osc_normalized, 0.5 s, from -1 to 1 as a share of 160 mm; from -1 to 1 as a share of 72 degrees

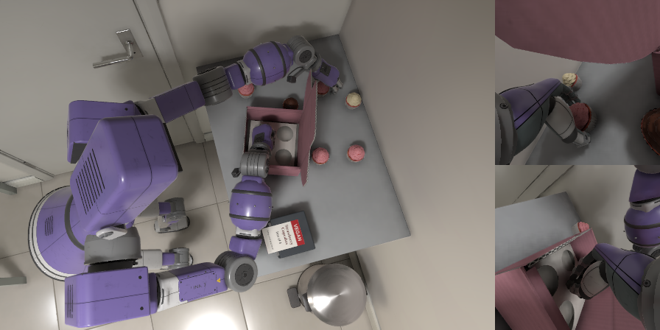R 493 218 51, 46 7 -88, -7 100 4, 6, tips 15 34 124, 24 53 125, 6 57 126, -10 43 56. L 701 400 31, 6 13 -99, -90 44 0, 63, tips 15 -8 124, 24 -86 125, 6 -86 125, -10 -40 66. Base. Camera 371 -161 1250, 3 25 -97, 99 -13 0

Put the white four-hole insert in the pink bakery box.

[0.000, 0.000, 0.000, 0.000, 0.000, 0.000, 0.61, 0.003, -0.063, 0.008, 0.004, 0.063, 0.000, 0.001, 0.076, 0.003, 0.000, -0.004, 0.011, 0.000, 0.000, 0.000, 0.000, 0.000, 0.000, 0.04, 0.001, -0.029, 0.000, 0.000, 0.045, 0.000, 0.001, 0.044, 0.000, 0.000, 0.000, 0.000, 0.000, 0.000, 0.000]
